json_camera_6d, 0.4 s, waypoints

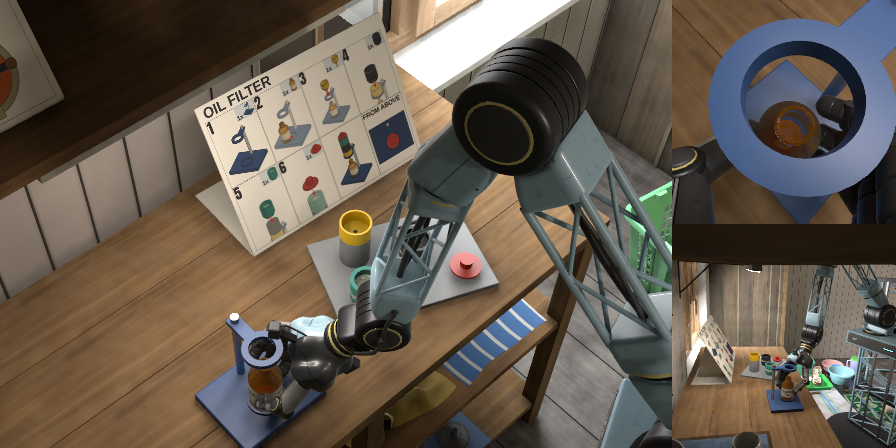R -108 254 1611, -64 45 63, 7 -77 63, 47, tips 0 -33 176, 30 38 177, 0 37 179, -30 38 177. Camera 1480, 1 -63 -77
{"arm": {"position": [-0.108, 0.254, 1.611], "rotation": [-0.768, -0.445, -0.461, 0.070, -0.773, 0.630], "gripper": 0.047, "thumb": [0.000, -0.033, 0.176], "index": [0.030, 0.038, 0.177], "middle": [0.000, 0.037, 0.179], "ring": [-0.030, 0.038, 0.177]}}

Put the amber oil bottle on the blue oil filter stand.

{"arm": {"position": [-0.109, 0.257, 1.612], "rotation": [-0.769, -0.444, -0.460, 0.069, -0.773, 0.631], "gripper": 0.145, "thumb": [0.000, -0.087, 0.178], "index": [0.030, 0.115, 0.165], "middle": [0.000, 0.085, 0.179], "ring": [-0.030, 0.115, 0.164]}}
